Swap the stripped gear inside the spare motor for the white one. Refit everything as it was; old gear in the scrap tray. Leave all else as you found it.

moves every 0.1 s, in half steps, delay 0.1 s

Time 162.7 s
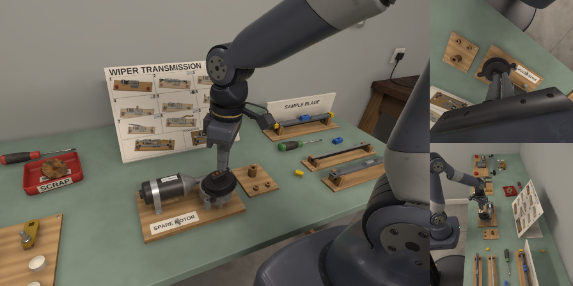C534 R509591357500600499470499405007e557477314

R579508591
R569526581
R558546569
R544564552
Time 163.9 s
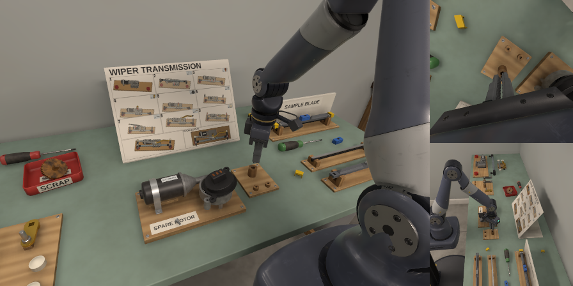C534 R534610387500600500470500405007e555484339

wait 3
R501500472
R504502446
R504510441
R504520449
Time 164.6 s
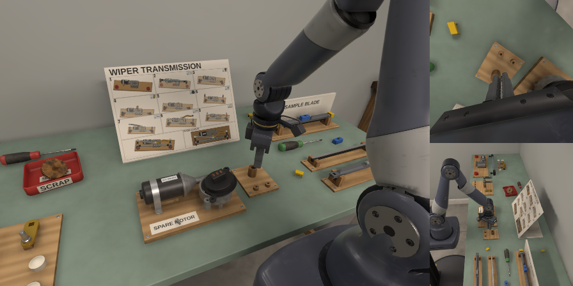C534 R534610379500600500470500405007e556483336

R504524463
R503522472
R502512484
hold
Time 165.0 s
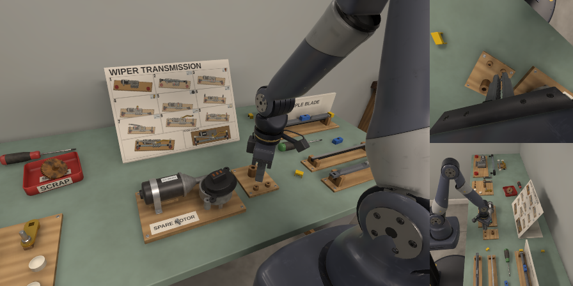C534 R535615372500600500470500405007e555483335

hold
R501508499
R501514499
R501514499
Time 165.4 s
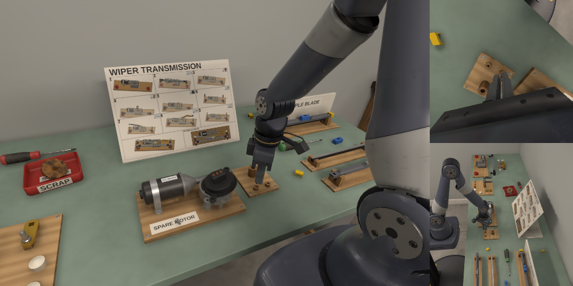C534 R535617372500600500470500405007e554483336

R501512499
R501508499
R500506500
R500506500
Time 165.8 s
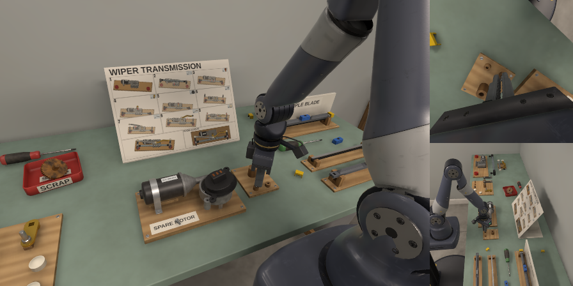C534 R535619371500600500470500405007e553484338

hold
R503504500
R503504500
hold
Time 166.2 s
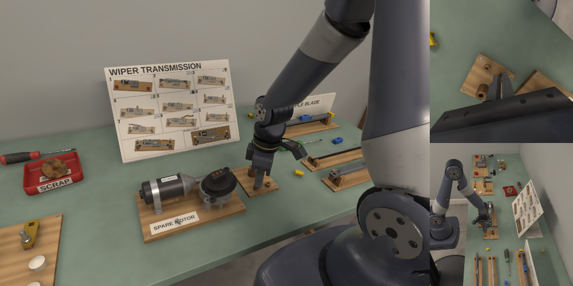C534 R535620372500600500470500405007e552485339

hold
R501502499
R501504499
R500504500
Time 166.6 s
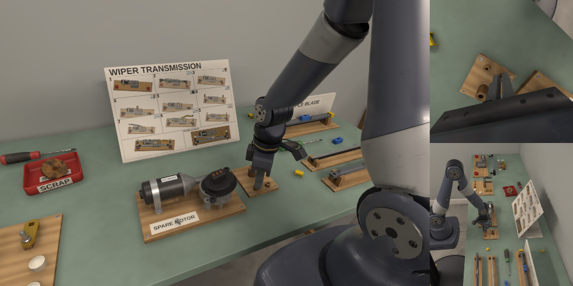C534 R535621372500600500470500405007e552485339

R500504500
hold
hold
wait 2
R501500499500502500510
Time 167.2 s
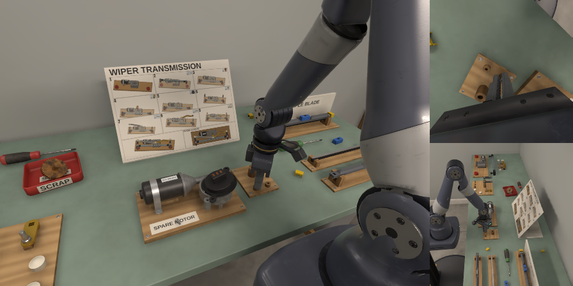C534 R535621372500600500470500405007e552486340

hold
hold
hold
R501494501
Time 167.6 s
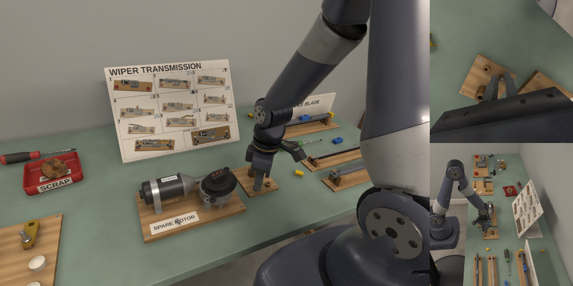C534 R535621371500600500469500405017e551486340

R501484501
R501472499
R501456499
R501440499500516500525
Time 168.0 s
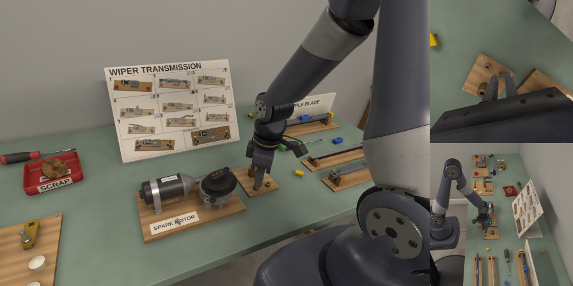C534 R535617372500600500469500405017e553484337

R501424499500546500500
R496414498500572500500
R489410497500594500500
R475428491501602501500
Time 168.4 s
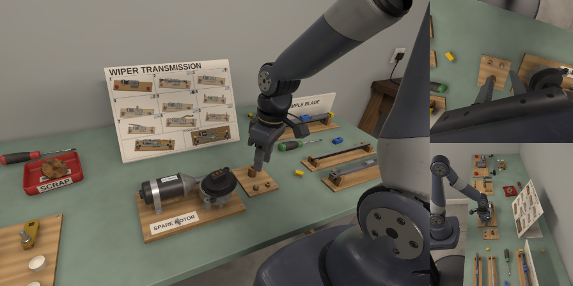C534 R534600371500600500434500425042e560478323

R456454486506606503500
R447478482504608502500
R444492482501604499500
R445496480502602496500
